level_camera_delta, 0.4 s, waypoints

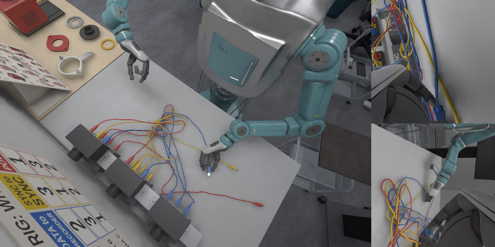R -175 606 435, -22 72 -66, 95 0 -31, 13, tips 15 27 124, 15 67 125, 6 43 74. L 132 797 102, -6 56 -83, 100 0 -7, 13, tips 15 -27 124, 15 -67 125, 6 -43 74. Base. Camera 809, 4 93 37, 100 -4 0

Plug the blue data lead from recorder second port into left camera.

R500500500500500500501t500499500i500500500m500500500 L500500500500500500492t500494500i500507500m500500499 B500500500
